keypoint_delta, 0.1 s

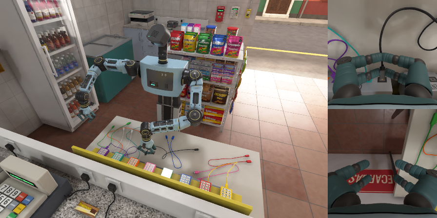R -594 902 1032, -5 100 -7, 94 2 -34, 47, tips 19 -32 115, 19 32 115, -19 32 115, -19 -31 115. L -110 963 771, 0 100 -1, 93 -1 -36, 0, tips 19 4 107, 19 -5 107, -19 -10 107, -19 11 107. Base. Camera 1013, 0 61 80, 100 0 0

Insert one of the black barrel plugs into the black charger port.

R501500500503500499495500502t500500500i500500500m500499500r500500500 L491531487499500498499500498t500486487i500520478m500521479r500480480 B500500500
